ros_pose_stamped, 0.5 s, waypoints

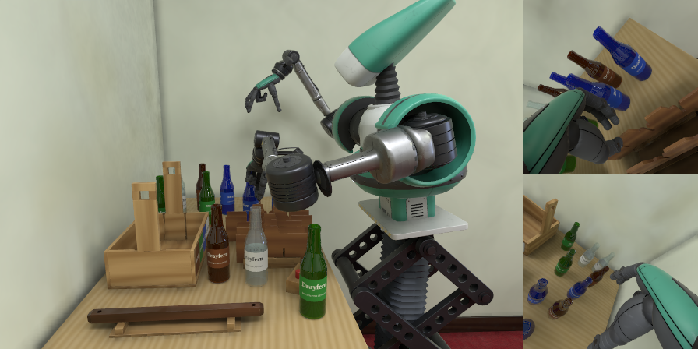R 362 -437 1200, 0 0 -100, 100 0 0, 96, tips 15 -12 123, 23 106 124, 6 106 125, -10 40 66, -21 39 60. L 388 -177 929, 17 0 -98, -1 100 0, 18, tips 15 -30 124, 24 -63 125, 6 -63 125, -10 -40 66, -22 -40 60. Base. Camera 411 916 1238, -3 -98 -21, -100 3 -1
right_pose: {position: {x: 0.3621, y: -0.4375, z: 1.2000}, orientation: {x: -0.707, y: -0.707, z: 0.000, w: 0.001}}
right_gripper: {position: 0.0960}
right_thumb: {thumb_x: 0.0150, thumb_y: -0.0123, thumb_z: 0.1230}
right_index: {index_x: 0.0233, index_y: 0.1055, index_z: 0.1243}
right_middle: {middle_x: 0.0061, middle_y: 0.1063, middle_z: 0.1253}
right_ring: {ring_x: -0.0098, ring_y: 0.0399, ring_z: 0.0663}
right_little: {little_x: -0.0215, little_y: 0.0390, little_z: 0.0598}
left_pose: {position: {x: 0.3884, y: -0.1771, z: 0.9287}, orientation: {x: -0.004, y: 0.996, z: 0.001, w: 0.087}}
left_gripper: {position: 0.0180}
left_thumb: {thumb_x: 0.0152, thumb_y: -0.0304, thumb_z: 0.1243}
left_index: {index_x: 0.0238, index_y: -0.0633, index_z: 0.1254}
left_middle: {middle_x: 0.0060, middle_y: -0.0633, middle_z: 0.1252}
left_ring: {ring_x: -0.0099, ring_y: -0.0403, ring_z: 0.0664}
left_little: {little_x: -0.0217, little_y: -0.0395, little_z: 0.0598}
base: {forward: 0.0000, left: 0.0000, turn_left: 0.000}

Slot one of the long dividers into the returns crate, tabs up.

right_pose: {position: {x: 0.3622, y: -0.4375, z: 1.2000}, orientation: {x: -0.707, y: -0.707, z: 0.000, w: 0.001}}
right_thumb: {thumb_x: 0.0149, thumb_y: -0.0120, thumb_z: 0.1231}
right_index: {index_x: 0.0226, index_y: 0.1056, index_z: 0.1243}
right_middle: {middle_x: 0.0054, middle_y: 0.1063, middle_z: 0.1253}
right_ring: {ring_x: -0.0098, ring_y: 0.0402, ring_z: 0.0662}
right_little: {little_x: -0.0213, little_y: 0.0390, little_z: 0.0598}
left_pose: {position: {x: 0.3882, y: -0.1760, z: 0.9065}, orientation: {x: -0.004, y: 0.996, z: -0.003, w: 0.088}}
left_gripper: {position: 0.0183}
left_thumb: {thumb_x: 0.0153, thumb_y: -0.0301, thumb_z: 0.1243}
left_index: {index_x: 0.0239, index_y: -0.0635, index_z: 0.1255}
left_middle: {middle_x: 0.0068, middle_y: -0.0633, middle_z: 0.1253}
left_ring: {ring_x: -0.0102, ring_y: -0.0403, ring_z: 0.0665}
left_little: {little_x: -0.0215, little_y: -0.0395, little_z: 0.0599}
base: {forward: 0.0000, left: -0.0001, turn_left: 0.000}
